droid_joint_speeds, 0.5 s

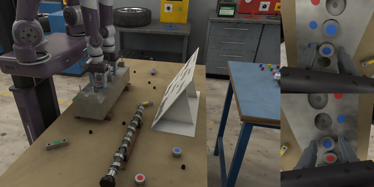R joints -40 19 38 120 0 3 -50, 255 -28 136, 0 0 -100, -100 1 0, 50. L joints -18 9 49 124 -1 -1 -71, 257 125 136, 0 0 -100, 100 -1 0, 50. Torso joints 795. Base. Camera 686 -913 627, -21 84 -49, 97 24 0

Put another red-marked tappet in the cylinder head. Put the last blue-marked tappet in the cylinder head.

[0.09, -0.14, -0.11, 0.06, 0.01, 0.19, -0.10, 0.46, 0.17, -0.07, -0.21, -0.01, 0.00, 0.31, -0.15, 0.46, 0.000, 0.000, 0.000, 0.000]
